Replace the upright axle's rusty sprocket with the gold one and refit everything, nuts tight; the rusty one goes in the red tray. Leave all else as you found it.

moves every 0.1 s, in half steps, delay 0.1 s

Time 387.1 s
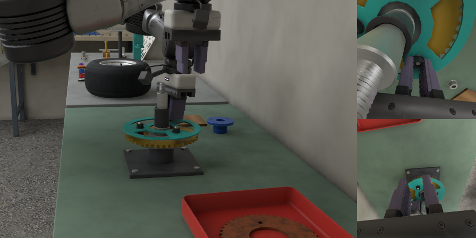C515 R509537477500600500405500470023e452511422 L501577538493600498463500593014e476520615

hold
hold
hold
hold
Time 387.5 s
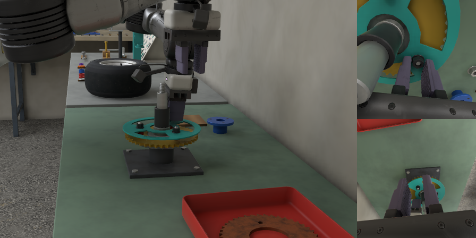C515 R509537477500600500405500470023e452511422 L501577537493600499480500598023e476520614

L500500502500492500500
L498500504500454500500
L495500509500414500500
L493502511500394500500e498506522
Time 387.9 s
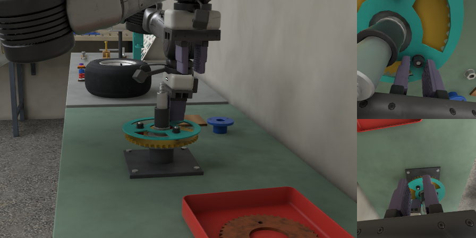C515 R509537477500600500405500470023e452511422 L501577538494600497457500590023e476521616

L493502509500390500500e498504520
L492500505500390498500e498502518
L490498501500390498500e497506514
L488500501500390500500e497506512
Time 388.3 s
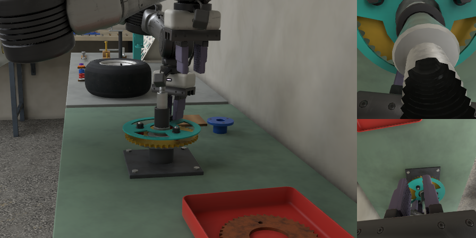C515 R509537477500600500405500470023e452511422 L499577540499600493404501529023e476522621

L488500501498390502500e499506506
L490500497498390500500
L489500495500398500484
L494500497500438500500
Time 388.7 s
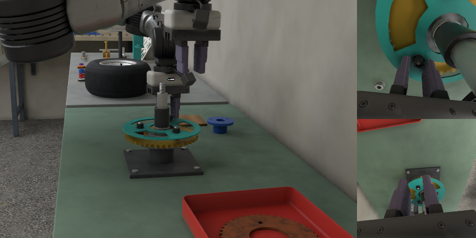C515 R509537477500600500405500470023e452511422 L497577540504600494414500449023e475524621

L498500498500478500500
hold
hold
hold
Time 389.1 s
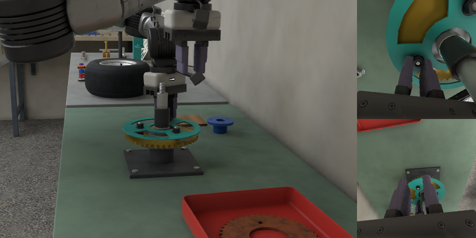C515 R509537477500600500405500470023e452511422 L496577539505600495425500434014e475524621

L502500500500508500500
L504500502500546500500
L508500503500588500500
L510500503500606500500e502486502
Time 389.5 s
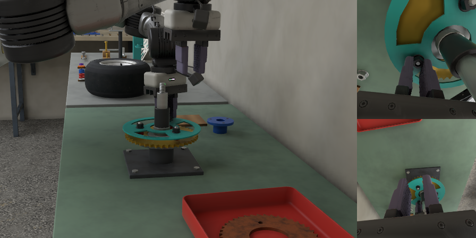C515 R509537477500600500405500470023e452511422 L497577540504600494411500454014e475523622

L512500501500610500500e504484496
L512500499502610500500e503490490
L512500497502610500500e502496484
L510500495500610500500e502492484
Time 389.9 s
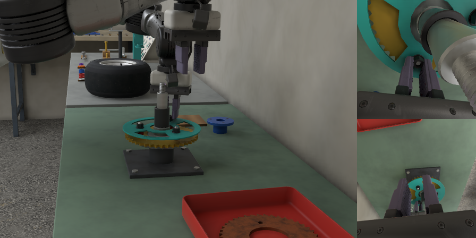C515 R509537477500600500405500470023e452511422 L499577540497600493406500535014e476521620

L509500493500610500500
L507500491500610500500
L505500489500602500510
L503500494500562500509
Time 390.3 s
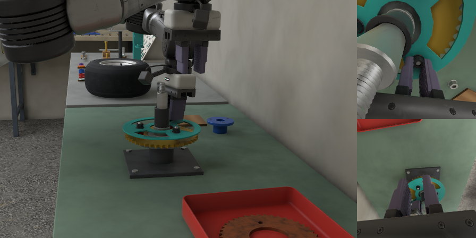C515 R509537477500600500405500470023e452511422 L501577538493600498463500593014e476520615

L500500498498522500500
L500500500
hold
hold
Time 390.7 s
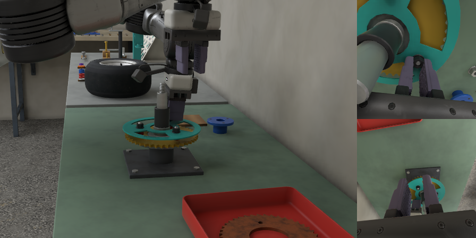C515 R509537477500600500405500470023e452511422 L501577538493600498481500598014e476520614

hold
hold
hold
hold
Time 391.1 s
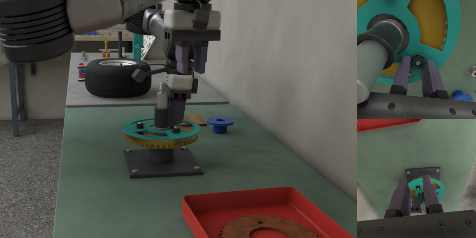C515 R509537477500600500405500470023e452511422 L501577538493600498481500598023e476520614

L500500500500492500500
L498500504500454500500e501496508
L497500508500412500500
L495500511500394500500
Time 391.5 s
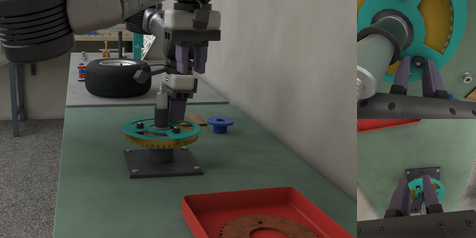C515 R509537477500600500405500470023e452511422 L501577538494600496448500586023e476520617

L491502509500390500500
L490500505500390500500e498500518
L490500501500390500500e499500510
L490500501500390500500e499504508
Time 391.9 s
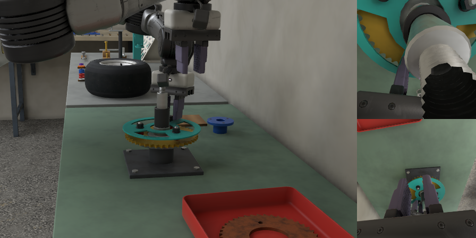C515 R509537477500600500405500470023e452511422 L499577540499600493402501519023e476521621

L488500501500390500500e498510504
L488500497500390500500e498510500
L489500495500398500484e500504496
L496500496500436500500
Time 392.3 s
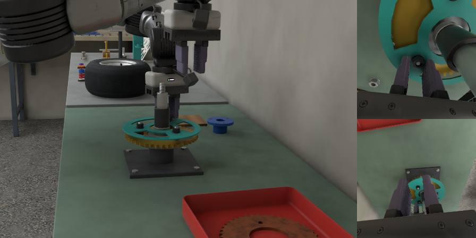C515 R509537477500600500405500470023e452511422 L496577539505600495419501442023e475523621

L500500498500478500500
L500500500
hold
hold
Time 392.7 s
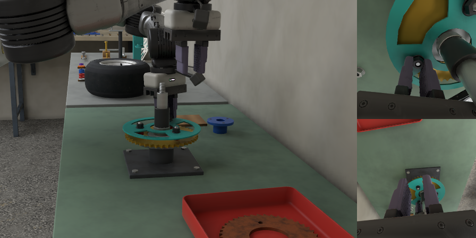C515 R509537477500600500405500470023e452511422 L496577539505600495425501434014e475523621

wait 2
L504500504500546500500
L509500505500592502500
L510500503500608500500
L510500503500610500500
